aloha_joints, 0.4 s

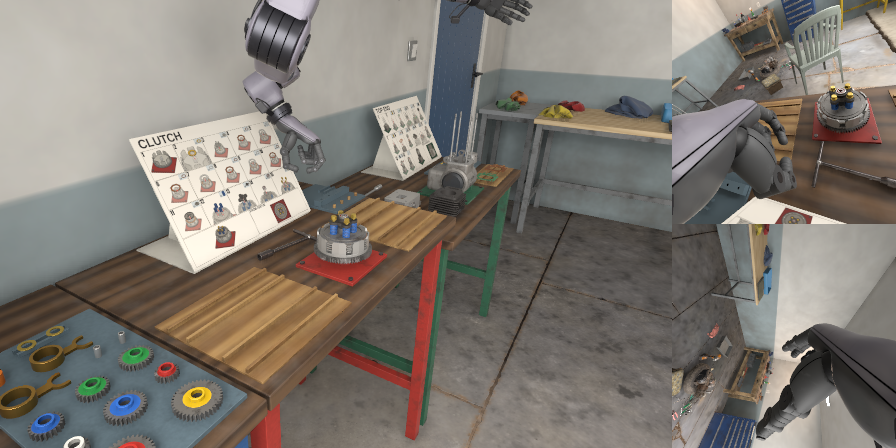R joints 72 -4 16 104 97 -152, 642 -365 507, -59 -67 -45, 68 -71 16, 96, tips 15 -12 123, 26 105 124, 5 106 125, -16 106 122, -40 102 103. L joints -19 25 99 58 -92 -90, 202 322 154, -20 6 -98, 9 99 5, 8, tips 16 -30 109, 22 -63 110, 5 -43 74, -11 -40 66, -27 -38 59. Torso joints 768. Base. Camera -867 360 492, 91 -10 -40, -11 -99 2
[-0.325, 0.434, 1.726, 1.013, -1.598, -1.571, 0.08, 0.016, -0.030, 0.109, 0.022, -0.063, 0.110, 0.005, -0.043, 0.074, -0.011, -0.040, 0.066, -0.027, -0.038, 0.059, 1.253, -0.067, 0.284, 1.817, 1.684, -2.649, 1.00, 0.015, -0.012, 0.123, 0.026, 0.105, 0.124, 0.005, 0.106, 0.125, -0.016, 0.106, 0.122, -0.040, 0.102, 0.103, 0.768, 0.000, 0.000, 0.000]

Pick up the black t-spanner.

[-0.321, 0.344, 1.430, 0.925, -1.470, -2.144, 0.08, 0.016, -0.030, 0.109, 0.022, -0.063, 0.110, 0.005, -0.043, 0.073, -0.011, -0.040, 0.066, -0.027, -0.037, 0.059, 1.242, -0.067, 0.309, 1.815, 1.688, -2.662, 1.00, 0.015, -0.012, 0.123, 0.026, 0.105, 0.124, 0.005, 0.106, 0.125, -0.016, 0.106, 0.122, -0.040, 0.102, 0.103, 0.768, 0.000, 0.000, 0.000]
